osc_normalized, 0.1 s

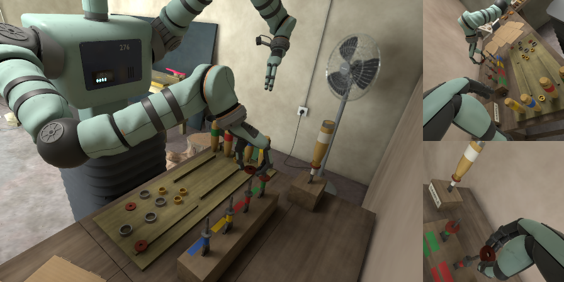R 577 24 185, -1 -1 -100, 94 35 -1, 25, tips 13 21 104, 20 58 106, 6 58 105. L 418 384 276, 0 0 -100, -42 91 0, 81, tips 13 10 103, 20 -89 104, 5 -89 105. Base. Camera 778 -379 491, -54 69 -48, 77 64 5

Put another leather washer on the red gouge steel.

[0.004, 0.008, -0.029, 0.000, 0.000, 0.000, 0.48, 0.000, 0.000, 0.000, 0.000, 0.000, 0.000, 0.000, 0.000, 0.000, 0.000, 0.000, 0.000, 0.000, 0.000, 0.000, -1.00, 0.000, 0.000, 0.000, 0.000, 0.000, 0.000, 0.000, 0.000, 0.000, 0.000, 0.000, 0.000]
